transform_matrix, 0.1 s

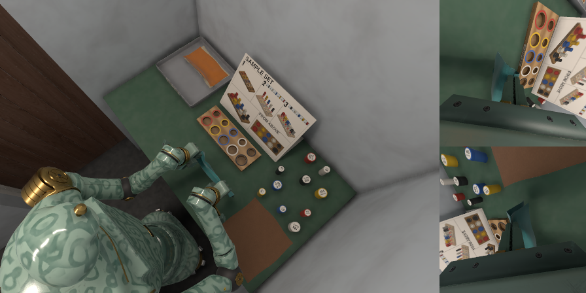R 471 -97 154, 50 -7 -86, -86 11 -50, 2. L 491 92 153, 50 -4 -86, 86 -10 50, 2. Base. Camera 339 -213 1164, 23 25 -94, 72 -69 -1
right matrix: -0.128 -0.858 0.497 0.471 -0.992 0.105 -0.074 -0.097 0.011 -0.502 -0.865 0.154; gripper: 0.002
left matrix: 0.110 0.858 0.502 0.491 0.994 -0.104 -0.040 0.092 0.018 0.503 -0.864 0.153; gripper: 0.002
base: 0.000 0.000 0.000

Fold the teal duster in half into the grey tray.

right matrix: -0.129 -0.840 0.527 0.482 -0.992 0.103 -0.079 -0.085 0.012 -0.532 -0.846 0.159; gripper: 0.005
left matrix: 0.119 0.839 0.531 0.502 0.993 -0.109 -0.049 0.103 0.017 0.533 -0.846 0.158; gripper: 0.000
